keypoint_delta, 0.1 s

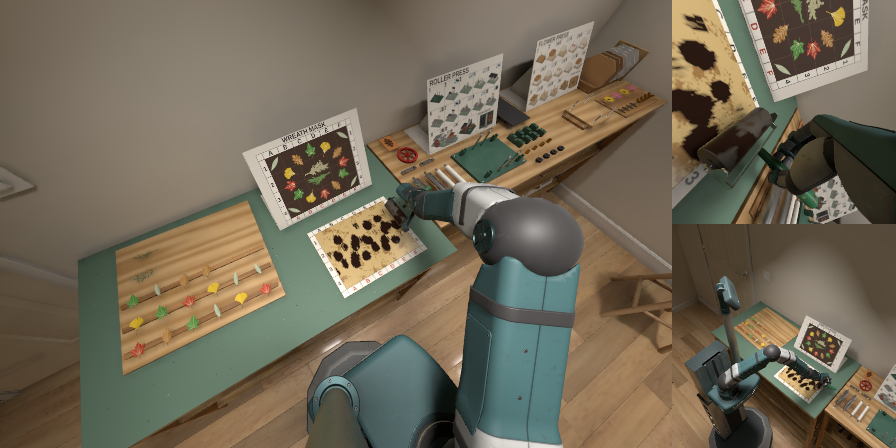R 270 704 505, 47 84 27, -50 0 87, 10, tips 15 33 124, 23 58 125, 6 59 125. Base. Head 58 60. Camera 788, 0 87 50, 100 0 0

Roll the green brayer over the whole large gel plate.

R484509488488504504498504486t501522492i499488495m500490495 B500500500 E500500
